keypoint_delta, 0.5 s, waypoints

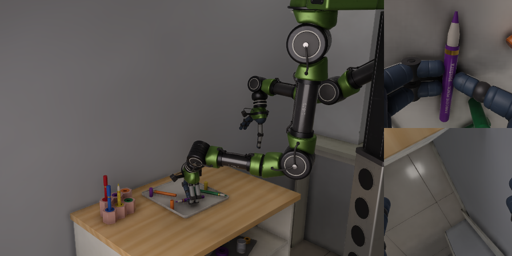R 271 630 1856, -23 95 22, -38 -30 88, 126, tips 0 -75 146, 12 73 147, -12 73 147. L -2 777 1503, -2 100 3, -39 -3 92, 8, tips 0 13 128, 12 -12 130, -12 -12 130. Base. Camera 781, 0 31 95, 100 -1 0

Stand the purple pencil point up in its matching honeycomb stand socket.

R500500500t500500500i500500500m500500500 L500494500503500493496500507t500498499i500502499m500501500 B500500500
